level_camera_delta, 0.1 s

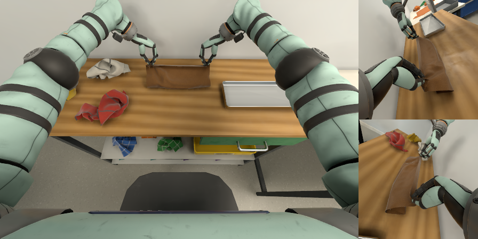R 118 416 495, -2 96 -28, -95 7 31, 0, tips 13 36 103, 18 45 105, 3 45 104. L -123 413 494, 3 96 -27, -94 -7 -33, 0, tips 13 -36 102, 18 -46 105, 3 -46 104. Base. Head 0 55. Camera 1355, 0 88 47, 100 0 0

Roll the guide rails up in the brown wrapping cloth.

R500510508508502500500t501508497i499492497m500498499 L499510508508498501500t501493498i499507497m500501500 B500500500 E499500
